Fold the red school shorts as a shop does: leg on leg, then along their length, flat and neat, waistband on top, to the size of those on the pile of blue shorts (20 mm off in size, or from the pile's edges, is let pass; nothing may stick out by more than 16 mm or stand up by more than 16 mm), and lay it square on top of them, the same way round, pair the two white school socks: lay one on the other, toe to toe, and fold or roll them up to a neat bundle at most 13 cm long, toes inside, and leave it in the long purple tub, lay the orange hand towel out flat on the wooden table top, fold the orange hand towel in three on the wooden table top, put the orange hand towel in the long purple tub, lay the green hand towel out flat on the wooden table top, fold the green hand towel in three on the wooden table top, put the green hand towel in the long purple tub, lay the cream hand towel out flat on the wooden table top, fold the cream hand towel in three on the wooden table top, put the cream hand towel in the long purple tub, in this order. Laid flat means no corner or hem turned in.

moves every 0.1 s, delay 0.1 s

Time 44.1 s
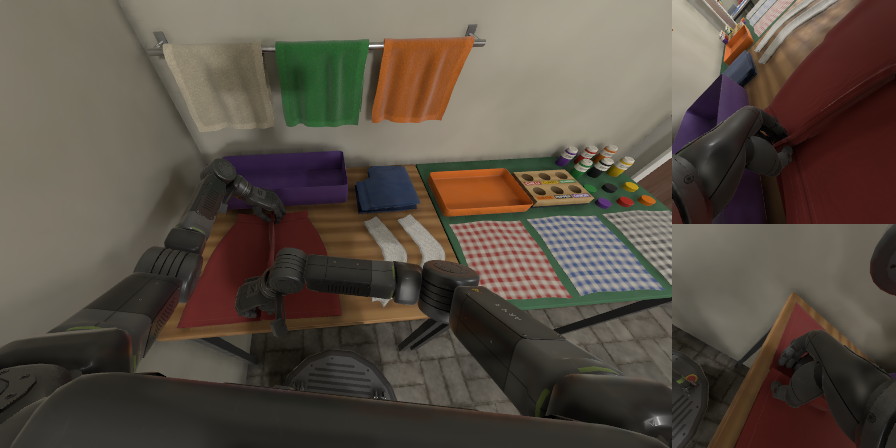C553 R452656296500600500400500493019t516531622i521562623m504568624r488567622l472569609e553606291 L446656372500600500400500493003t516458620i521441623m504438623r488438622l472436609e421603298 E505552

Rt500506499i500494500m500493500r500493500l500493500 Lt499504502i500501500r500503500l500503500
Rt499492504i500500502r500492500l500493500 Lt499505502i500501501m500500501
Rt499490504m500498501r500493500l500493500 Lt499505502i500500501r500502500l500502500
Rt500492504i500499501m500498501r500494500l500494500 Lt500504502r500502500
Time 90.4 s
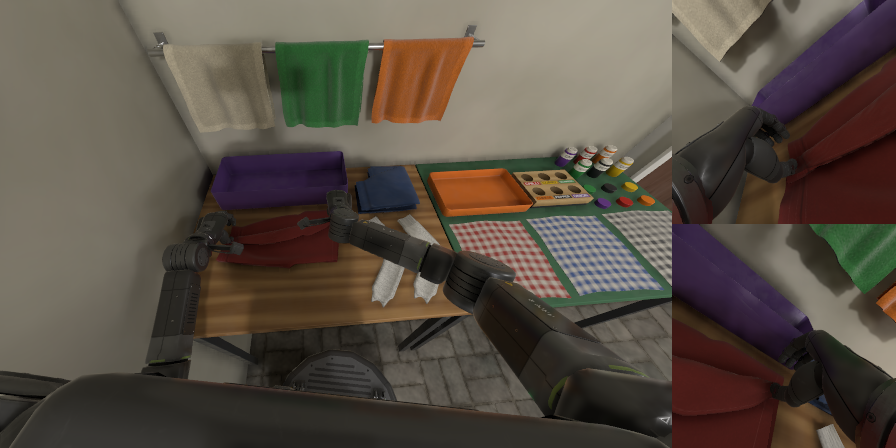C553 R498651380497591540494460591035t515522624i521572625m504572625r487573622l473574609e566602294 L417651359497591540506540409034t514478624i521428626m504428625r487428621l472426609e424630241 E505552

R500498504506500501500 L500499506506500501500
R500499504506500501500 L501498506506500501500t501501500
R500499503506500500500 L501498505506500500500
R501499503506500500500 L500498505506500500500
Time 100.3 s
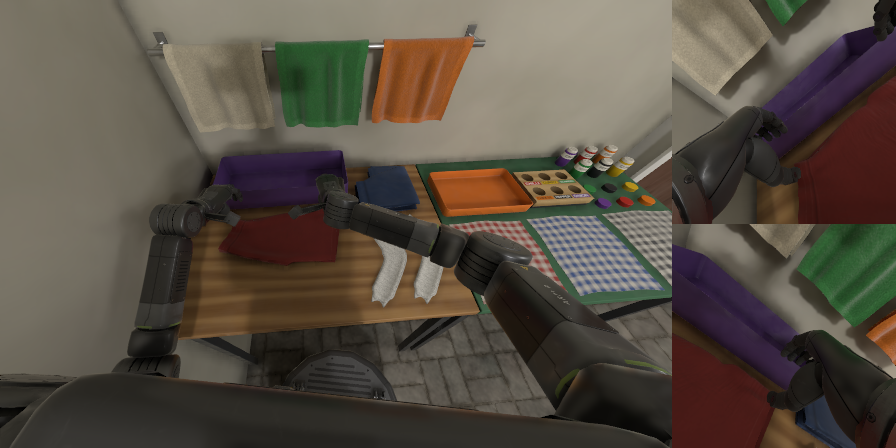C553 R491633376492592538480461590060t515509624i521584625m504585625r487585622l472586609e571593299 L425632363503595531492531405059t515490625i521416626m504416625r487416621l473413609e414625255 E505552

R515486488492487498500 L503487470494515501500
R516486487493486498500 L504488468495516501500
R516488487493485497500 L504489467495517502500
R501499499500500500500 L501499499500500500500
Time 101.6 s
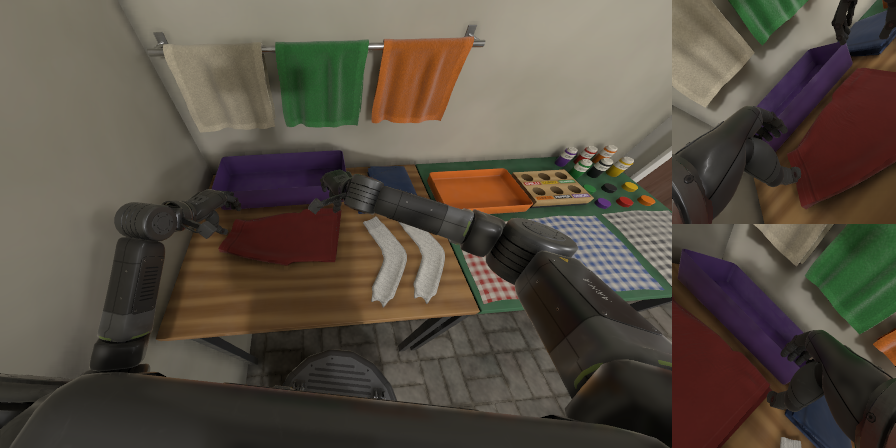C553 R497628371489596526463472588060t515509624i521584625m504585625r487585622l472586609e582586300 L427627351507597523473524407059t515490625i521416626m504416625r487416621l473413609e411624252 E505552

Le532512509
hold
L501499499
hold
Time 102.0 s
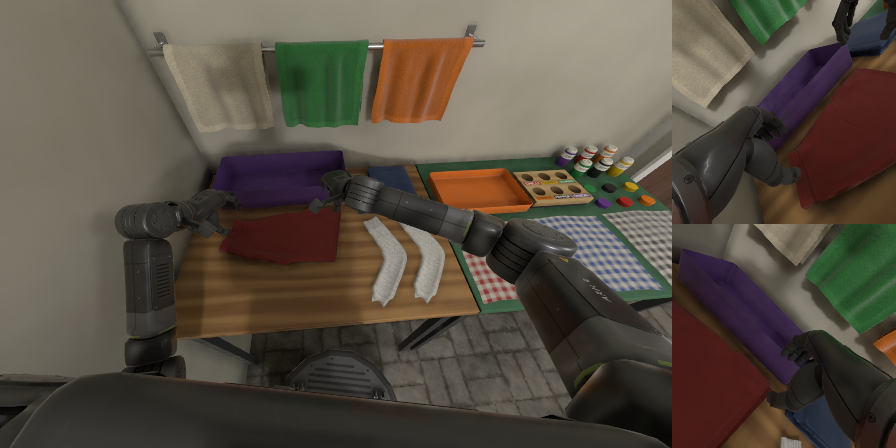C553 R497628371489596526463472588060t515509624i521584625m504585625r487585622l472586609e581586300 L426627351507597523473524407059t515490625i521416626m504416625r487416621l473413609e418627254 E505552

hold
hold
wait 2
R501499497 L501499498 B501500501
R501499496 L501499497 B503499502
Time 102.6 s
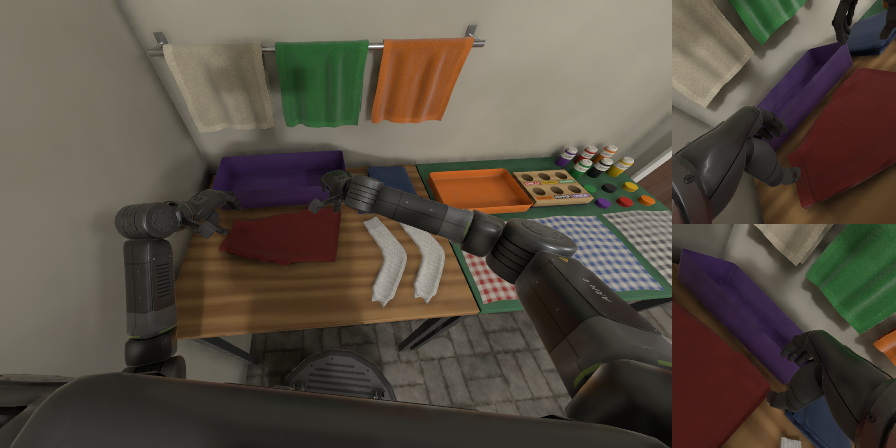C553 R497628371489596526463471588060t515509624i521584625m504585625r487585622l472586609e582586300 L427627351507597523473524407059t515490625i521416626m504416625r487416621l473413609e418627254 E505552

R502499495 L501498496 B504499502
R503499495500501500500 L502498496500501500500 B505498503
R503499494 L502499495 B507498504
R502499492500501500500 L502499494500501500500e502502497 B508498505
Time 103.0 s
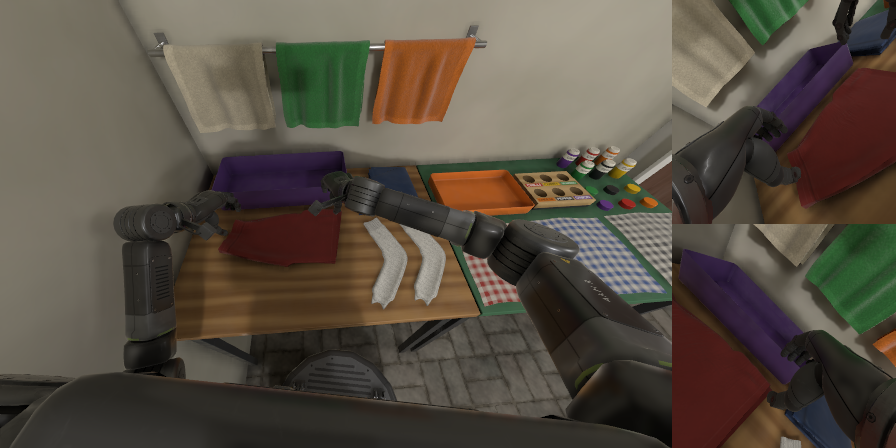C553 R497628369490596527463471589060t515509624i521584625m504585625r487585622l472586609e583587299 L427627350507597523472524407059t515490625i521416626m504416625r487416621l473413609e418627253 E505552

R503500491500501500500 L502499494500501500500e503502496 B509498505
R502500489500501500500 L502499493 B510498505
R502498488500501500500 L502499492500501500500 B511497506
R503499488500502500500 L502500492500502500500 B511497507
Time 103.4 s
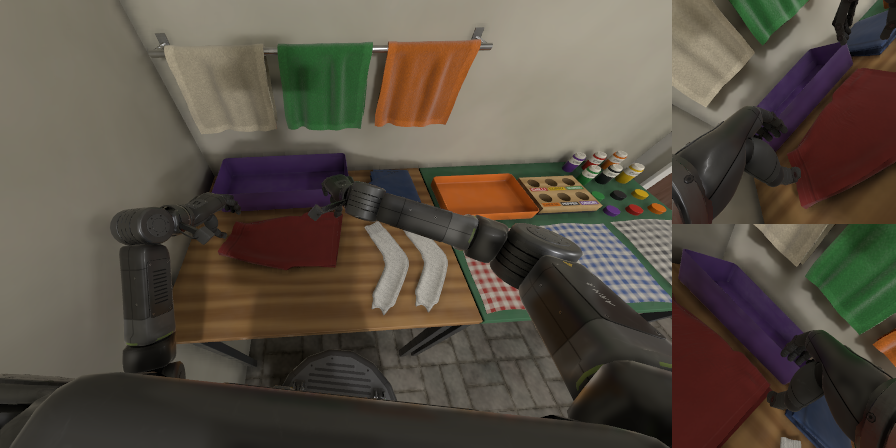C553 R498628365490596527465471589060t515509624i521584625m504585625r487585622l472586609e584588299 L427627347507597523471524407059t515490625i521416626m504416625r487416621l473413609e419628251 E505552

R504499488 L502499491 B512496508
R504500486500502500500 L502498490500502501500 B513496508
R503499486 L503499490500502500500 B514496508
R503499485500502500500e505501497 L503499490500502500500 B515497508
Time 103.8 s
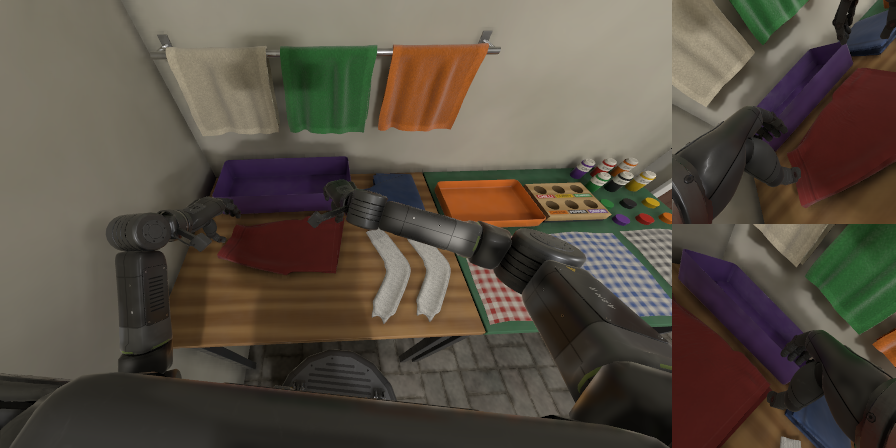C553 R499627361491596527467471590060t515509624i521584625m504585625r487585622l472586609e586590297 L428627344508597523469524408059t515490625i521416626m504416625r487416621l473413609e419628248 E505552

R503499485 L502499489500502500500 B516496509
R502500484500502500500 L501499489 B516496509
R503500483 L502499488500502500500 B516496510
R503500483500502500500 L503499487500502500500 B516496510
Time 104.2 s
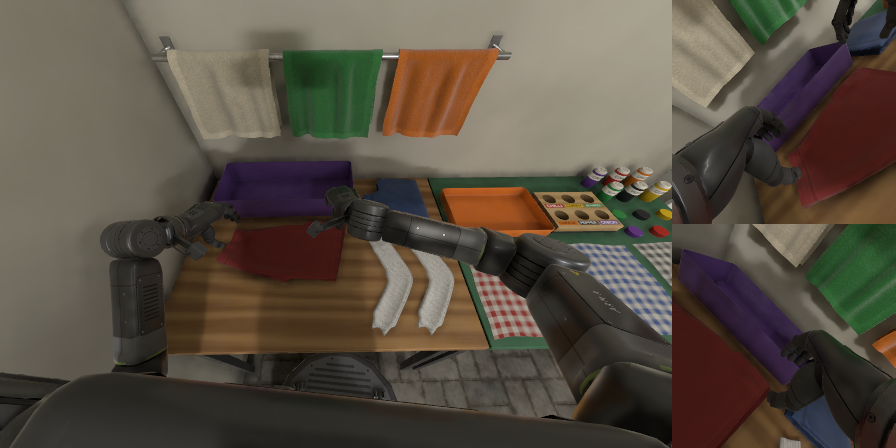C553 R500627355491596528469471591060t515509624i521584625m504585625r487585622l472586609e588591295 L428627340508597522466524409059t515490625i521416626m504416625r487416621l473413609e418628244 E505552

R503499483500502500500 L502499487500502500500 B517495510
R503500483499502500500 L502499488500502500500 B517495510
R503499483499502500500 L502499489500502500500 B517496510
R502500483500502500500 L501500489500502500500 B517496510
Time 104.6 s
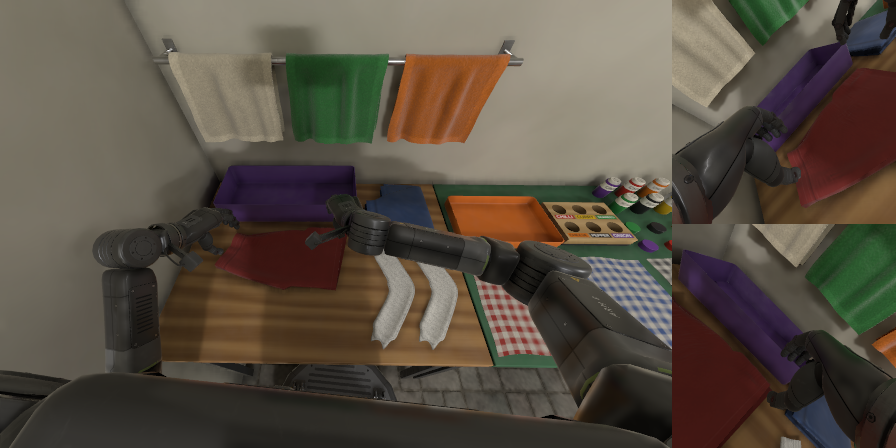C553 R500628347492596527472471592060t515509624i521584625m504585625r487585622l472586609e589594293 L429627334509597522463524410059t515490625i521416626m504416625r487416621l473413609e417628239 E505552

R501499483500502500500 L501499488500502500500 B517496509
R502500483500502500500e502502498 L501499488500502500500 B516496509
R503499484500502500500 L501499489500502500500 B515496509
R502499484500502500500 L501499488499502500500 B515496510
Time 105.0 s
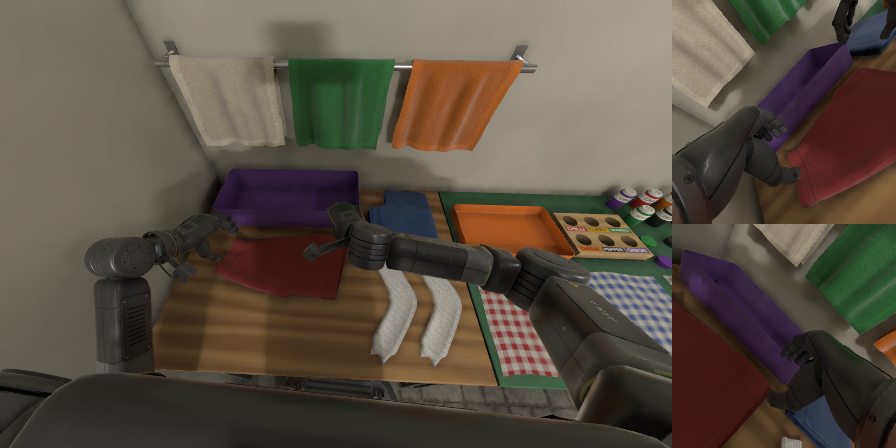C553 R501628341492596528475471592060t515509624i521584625m504585625r487585622l472586609e589595291 L429627330510597522461524411059t515490625i521416626m504416625r487416621l473413609e417627235 E505552

R501499484 L502499489499502500500e502500492 B515496509
R501500486500502500500 L501499490500502500500 B515496509
R502500486 L501500491500502500500 B515496508
R501500487 L501500491 B513496508
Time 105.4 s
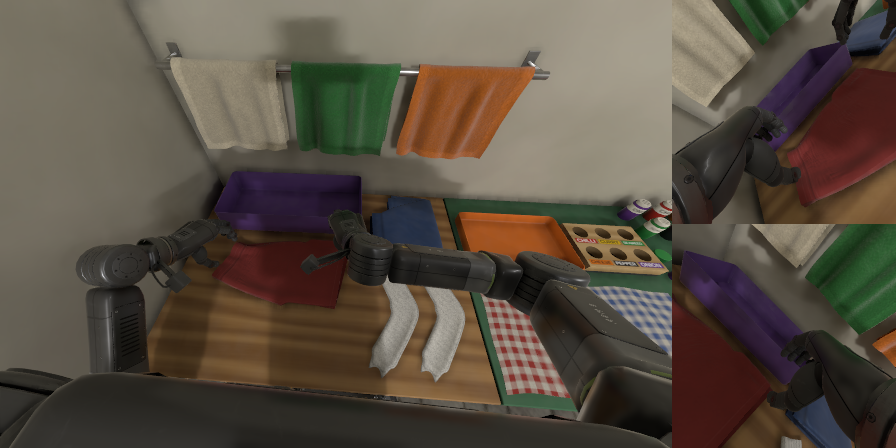C553 R501627335493596528477471593060t515509624i521584625m504585625r487585622l472586609e590597290 L429627326510597522459524412059t515490625i521416626m504416625r487416621l473413609e417627231 E505552

R501499488500501500500 L501499491500501500500 B512497507
R501499489500502500500 L501499492500501500500 B511497507
R500499489 L500499492500502500500 B511497506
R501500491500501500500 L500500494 B509497505
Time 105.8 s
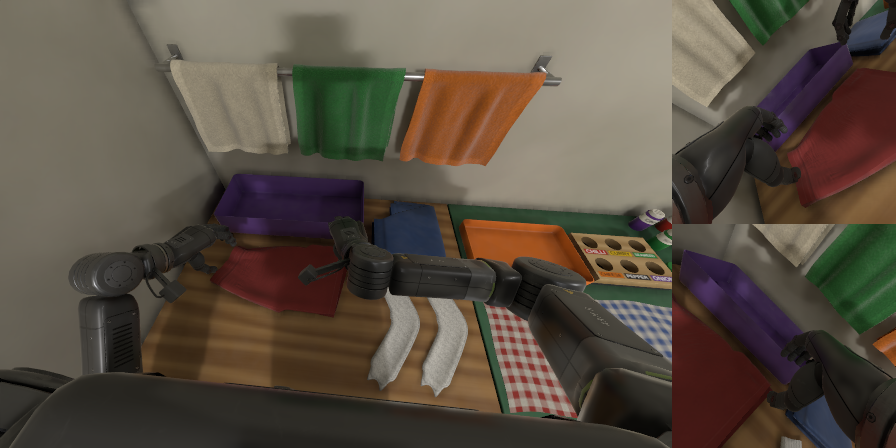C553 R502627329494596528479471593060t515509624i521584625m504585625r487585622l472586609e589599289 L429627322511597522457524413059t515490625i521416626m504416625r487416621l473413609e417627228 E505552

R502500492500501500500 L501499495 B508498505
R501499493 L501499495500501500500 B507498504
R500499494500501500500 L500499495 B506499503
R500500495 L500499497 B505499503
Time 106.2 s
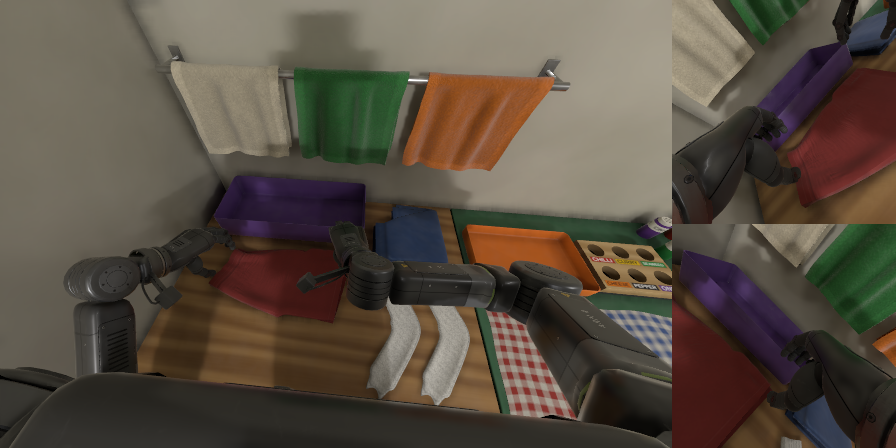C553 R502627326494596529480471594060t515509624i521584625m504585625r487585622l472586609e588600288 L429627320511597521456524414059t515490625i521416626m504416625r487416621l473413609e417626225 E505552

R501500496 L501499498 B504499502
B502499501
hold
L501499499
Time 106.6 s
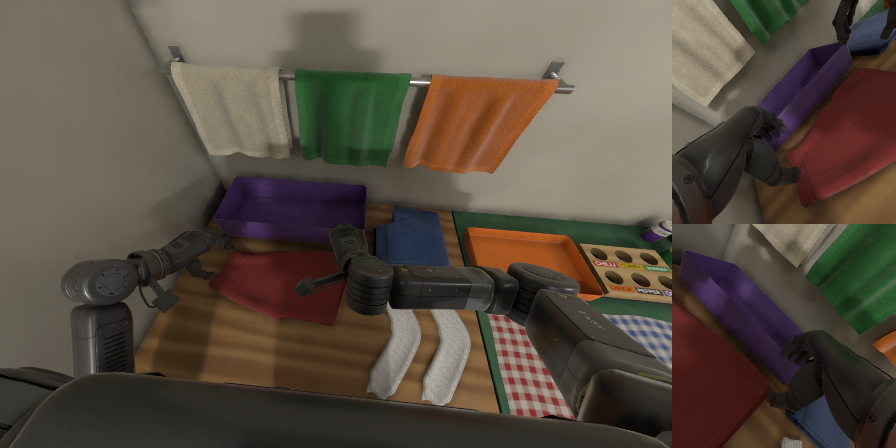C553 R502627324494596528481471594060t515509624i521584625m504585625r487585622l472586609e588601287 L429627319511597521455524414059t515490625i521416626m504416625r487416621l473413609e417626224 E505552

hold
hold
R501500500
hold
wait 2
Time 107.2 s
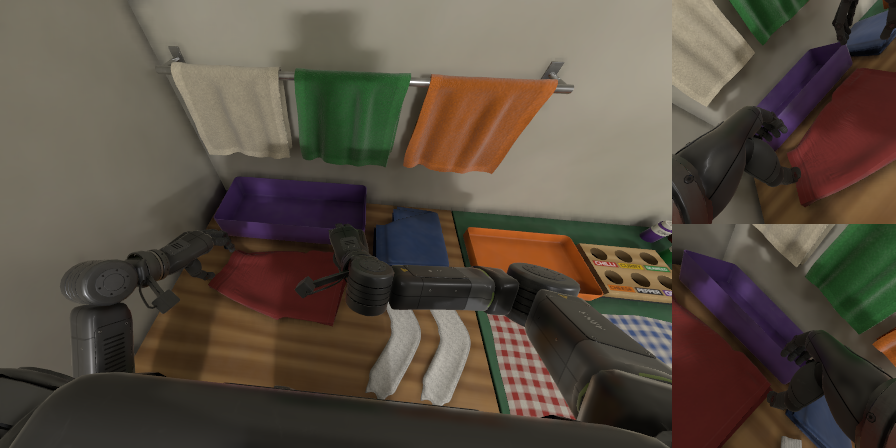C553 R502627324494596529481471594060t515509624i521584625m504585625r487585622l472586609e588601287 L429627319511597521455524414059t515490625i521416626m504416625r487416621l473413609e417626224 E505552

R498499501499498500500t500498500i500503500m500502500r500502500l500503500 L504499499499503500500t500503500i500497500m500497500r500497500
R494499502498496500500 L508499497499507501500
R492500504498494500500t500498500r500502500 L511500496499510501500m500498500
R491500504498493499500 L512500495498511501500
R490500504497492499500 L513500494498512502500
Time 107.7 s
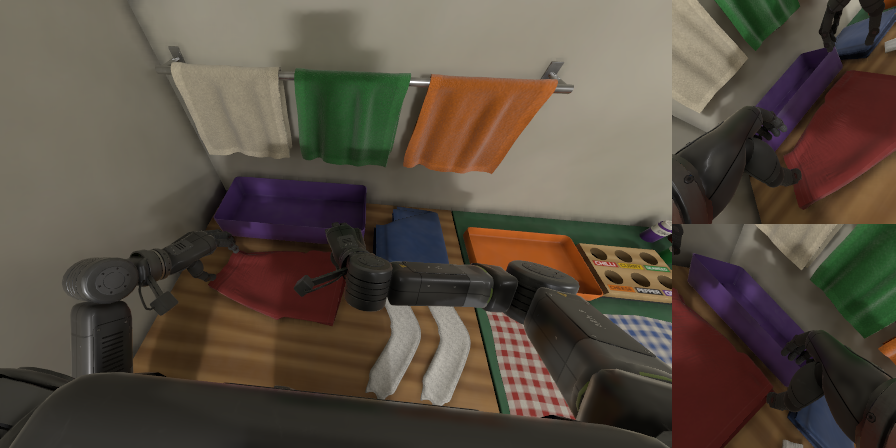C553 R499628325493596526475473593064t515507624i521587625m504586625r487587622l472590609e588600289 L432627317513597519447522419064t515493625i521414626m504413625r487413621l473413609e414625225 E505552

R489500504497492499500 L514500494498513502500
R489501504497492500500 L515501493498514502500
R488501505497491499500 L516502493498514502500
R487501505497490499500 L517502493498515502500
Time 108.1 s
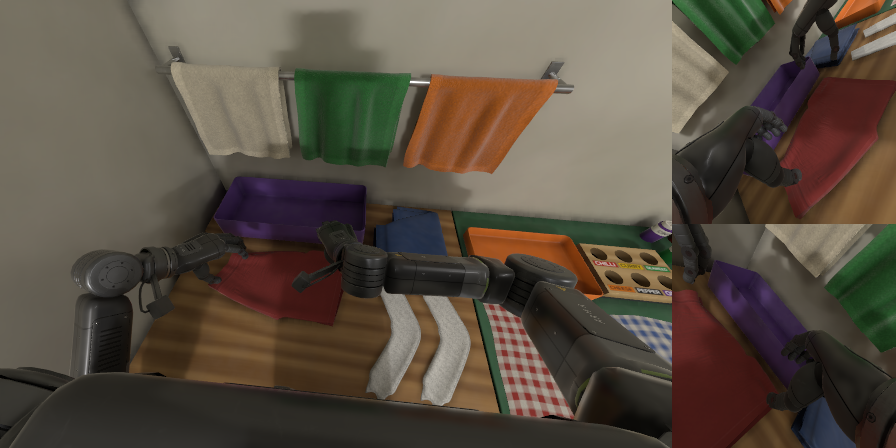C553 R495628326492597522465477591064t515507624i521587625m504586625r487587622l472589609e586598290 L437627314513598514433519428064t515493625i521414626m504413625r487413621l473413609e410623227 E505552

R487502505497490499500 L517502493497516502500e492498511
R487503505496490499500 L517503492498516503500e493498512
R487503505496490498500 L518504492498516503500e493498512
R488503505497490498500 L517504492498516502500e493498512
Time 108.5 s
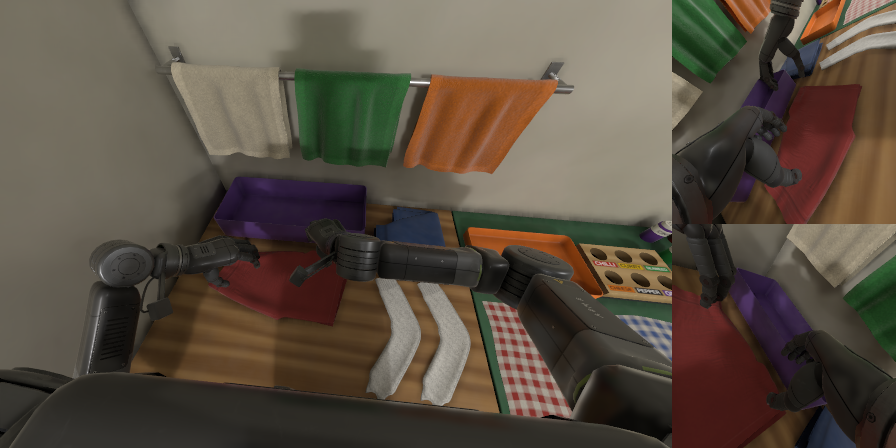C553 R488629328492599515450483585064t515507624i521587625m504586625r487587622l472589609e583595294 L445629310511599508417514446065t515493625i521414626m504413625r487413621l473413609e406622232 E505552

R488504504497490498500 L517504493498517502500
R488505504497490498500e493490509 L517505493499516503500
R489505504497490498500 L516506493499515503500
R490505504497491498500 L516506492499515503500
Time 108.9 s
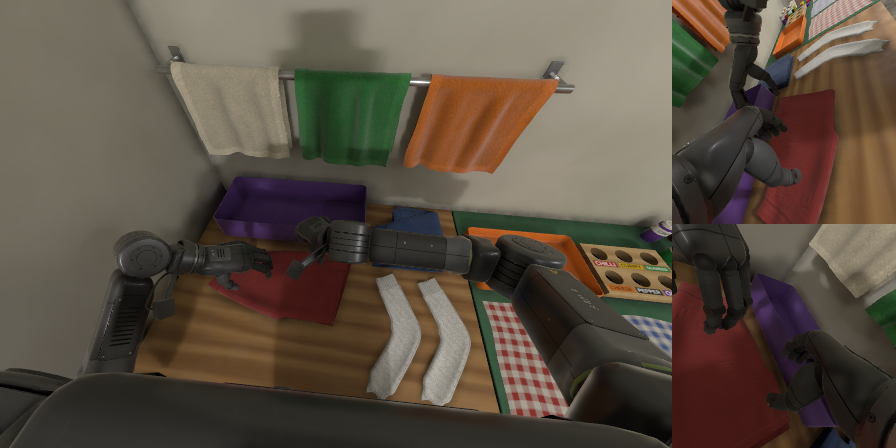C553 R484631329493599510440488579064t515507624i521587625m504586625r487587622l472589609e581592297 L450631308509600504407510464065t515493625i521414626m504413625r487413621l473413609e404621236 E505552

R490506503497491499500 L515507493499515503500
R491508503498492499500 L514509493500514502500
R492511503498493498500 L513511494500512502500
R492513503498493498500 L512513494500511502500
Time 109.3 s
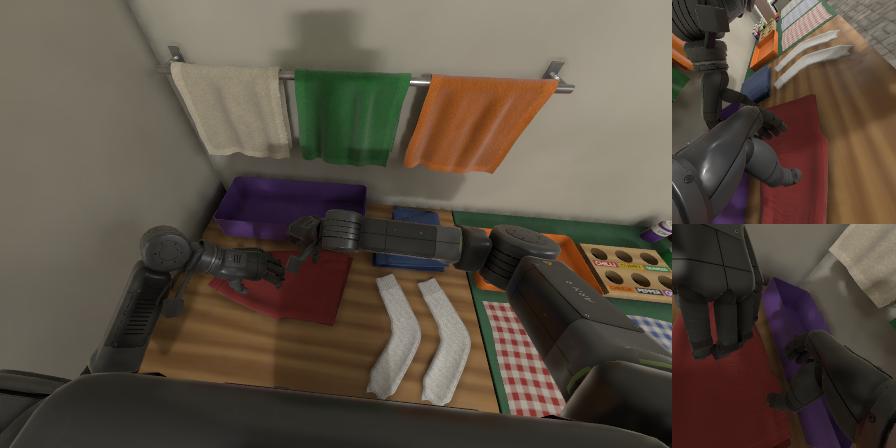C553 R479635331495600505429493570064t515507624i521587625m504586625r487587622l472589609e577589300 L457635304505600501401505487065t515493625i521414626m504413625r487413621l473413609e403621241 E505552

R493514503498493498500 L511514495500511502500
R494515502499494498500 L510515496500510502500
R496515502499495499500 L509515496500509502500
R496515501499496499500 L508514496500508502500e505503502
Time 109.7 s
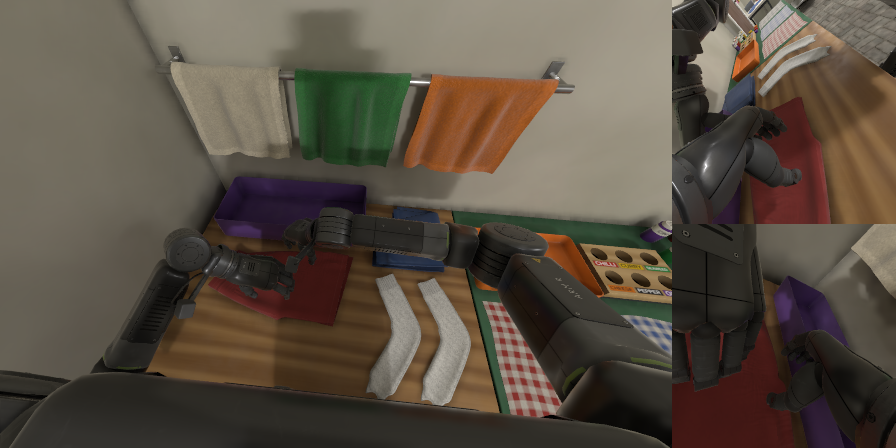C553 R476640332498600502423497564064t515507624i521587625m504586625r487587622l472589609e574590301 L460640302502600500400502500065t515493625i521414626m504413625r487413621l473413609e403621243 E505552

R497513501499496499500 L507513496500507501500
R497511501499496499500 L506511497500506501500
R498509501499497499500 L505510498500505501500
R499506500 L503505499
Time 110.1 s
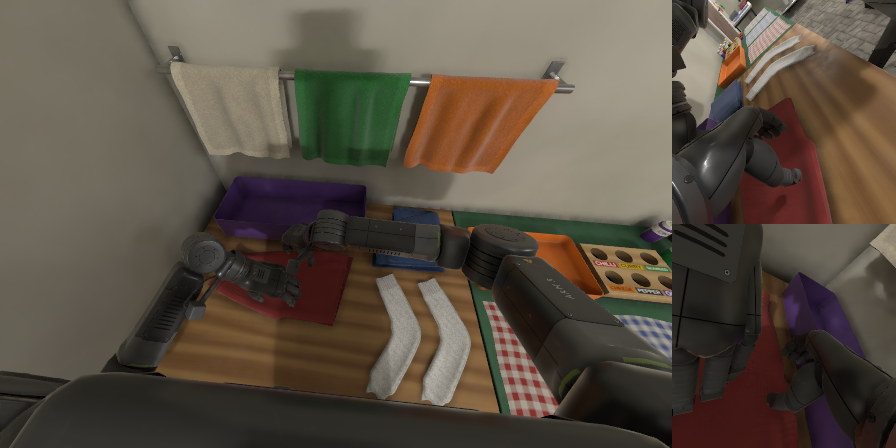C553 R474647333500600500419500559064t515507624i521587625m504586625r487587622l472589609e571591301 L463647301500600500401500511065t515493625i521414626m504413625r487413621l473413609e405622244 E505552

hold
hold
hold
R501501499 L501501499
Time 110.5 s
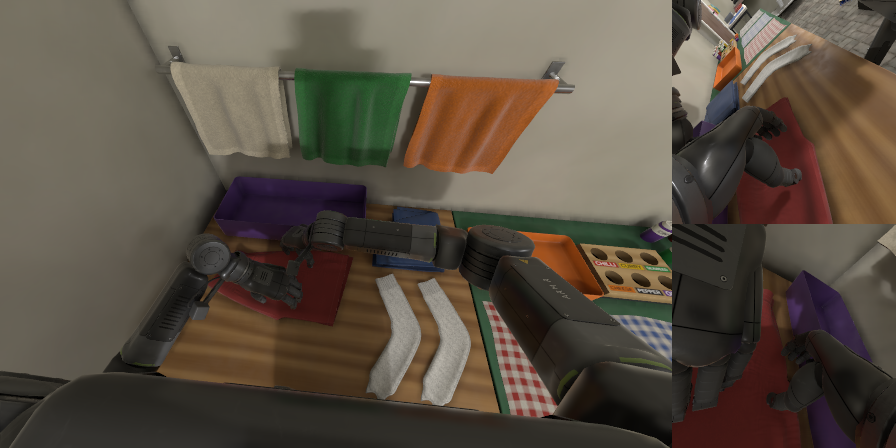C553 R474648333500600500419500558064t515507624i521587625m504586625r487587622l472589609e570591301 L463648301500600500401500513065t515493625i521414626m504413625r487413621l473413609e405622244 E505552

R501504499 L501504500
R500506499 L501506500
R500507499 L501507500
R500508499 L500508500
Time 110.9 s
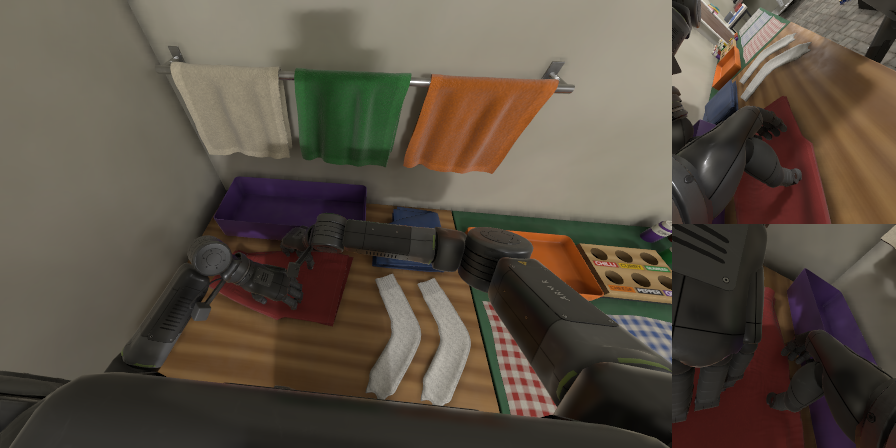C553 R474650332500600500419500558064t515507624i521587625m504586625r487587622l472589609e570592300 L463650301500600500401500513065t515493625i521414626m504413625r487413621l473413609e405622243 E505552

R501509499 L500509500
R501509499 L500509500
R501508499e499501500 L501508500
R500506500 L501506500
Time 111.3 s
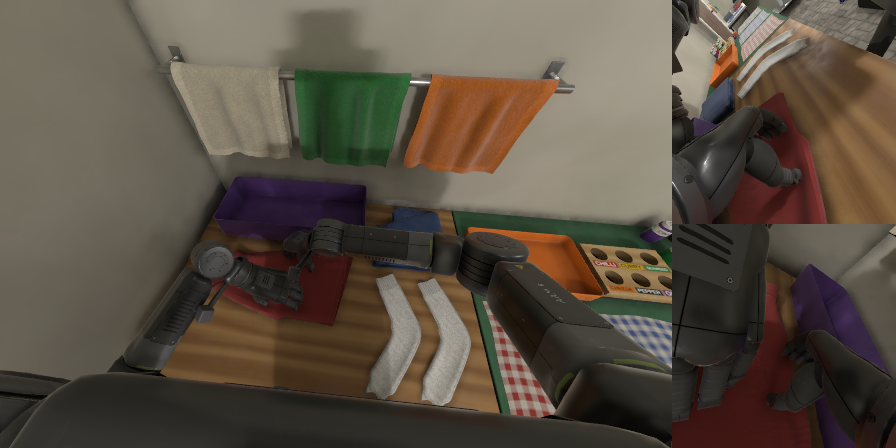C553 R474654332500600500419500558064t515507624i521587625m504586625r487587622l472589609e569594299 L463654301500600500401500513065t515493625i521414626m504413625r487413621l473413609e405622242 E505552

R500504500 L501505500
R501503499
hold
R501501500 Li500499499
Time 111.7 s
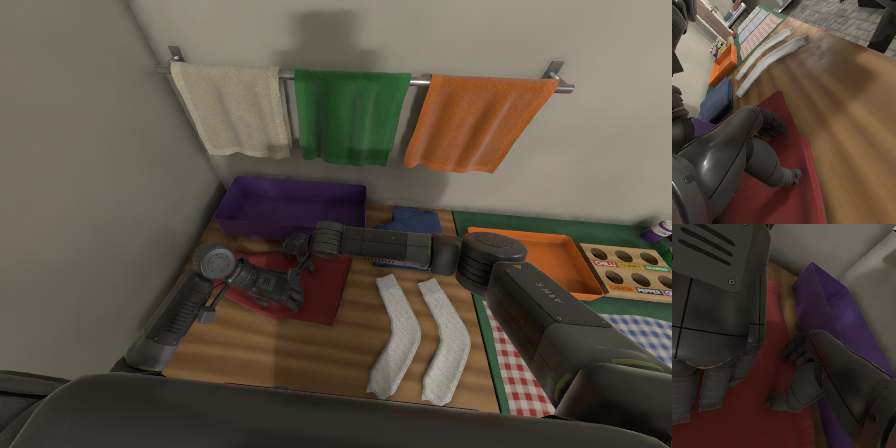C553 R474655332500600500419500558065t515507624i521587625m504587625r487587622l472589609e569594299 L463655301500600500401500513065t515493625i521414626m504414625r487413621l473413609e405622242 E505552

hold
Lm500499500
Rt500505500i500494500m500495500r500495500l501496500 Lt500496500i500505500m500505500r500505500l500505500
Li500506500
Rt500505500r500495500l500497500 L500501500i500506500r500505500l500505500
Rt500505500i500495500m500495500r500495500l500496500 Lt500496500i500506500m500505500r500505500l500505500
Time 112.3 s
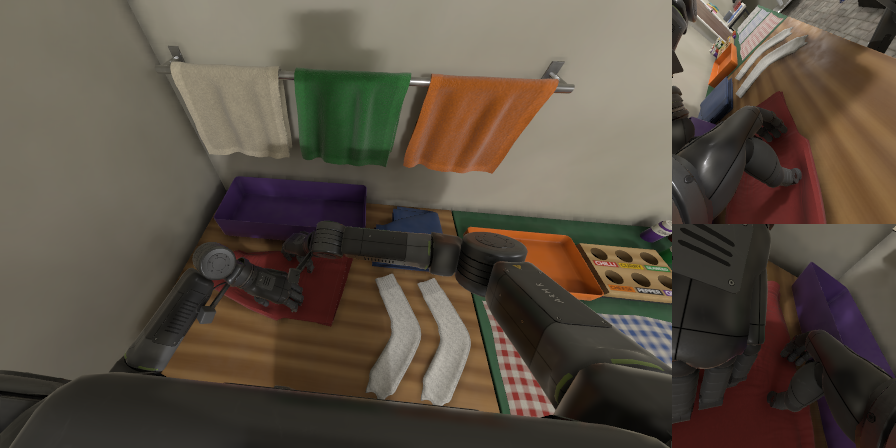C553 R473655332500600500419500558058t515509624i521583625m504583625r487583622l473585609e569594299 L463655301500600500401500513060t515492625i521417625m504417625r487417621l473418609e405622242 E505552

Ri500495500r500495500 Lt500496500m500505500r500505500l500505500
Rt500505500i500495500m500495500r500495500l500496500 Lt500496500i500505500m500505500r500505500l500505500
Rt500505500i500495500m500495500r500495500l500497500 Lt500495500i500505500m500505500r500505500l500505500
Ri500495500r500495500l500497500 Lm500505500r500505500l500505500
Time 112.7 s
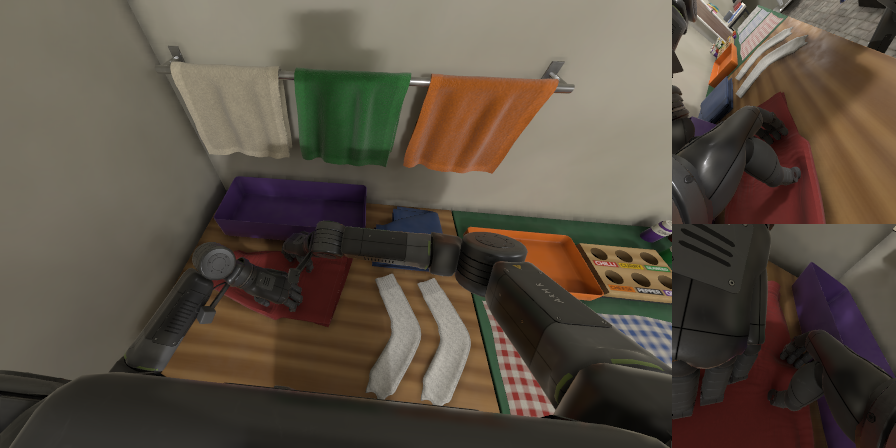C553 R473655332500600500419500558050t515513624i521578625m504578625r487576622l473580610e569594299 L463655301500600500401500513052t515490625i521423625m504422625r487424621l473424609e405622242 E505552

Rt500505500i500495500m500496500r500495500l500497500 Lt500495500i500504500m500505500r500505500l500505500
Rt500505500i500495500m500496500r500495500l500497500 Lt500495500i500504500m500505500r500505500l500505500
Ri500495500m500496500r500495500l500497500 Lt500494500i500504500m500505500r500505500l500505500
Rt499505500i500495500m500496500r500495500l500497500 Lt500494500i500504500m500505500r500505500l500505500
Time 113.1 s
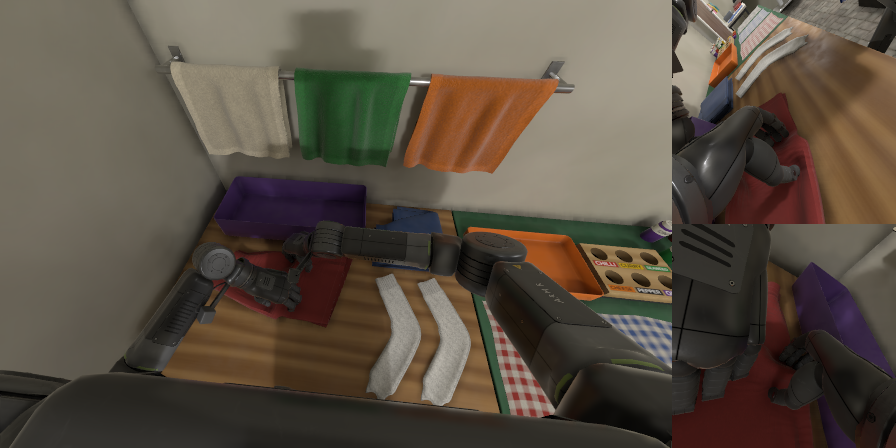C553 R473655332500600500419500558042t516516625i521573625m504573625r487570622l473577610e569594299 L463655301500600500401500513045t514486625i521427625m504426625r487430621l473431609e405622242 E505552

Rt499505500i500495500m500496501r500495500l500496500 Lt501494500i500504500m500505500r500505500l500505500
Rt499506500i500494500m500496501r500495500 Lt501494500i500504500m500505500r500505500l500505500
Rt499506500i500494500m500495500r500495500l500496500 Lt501493500i500504500m500505500r500505500l500505500
R502502500t499507500i500494500m500494500r500495500l500496500 Lt500493500i500504500m500505500r500505500l500505500
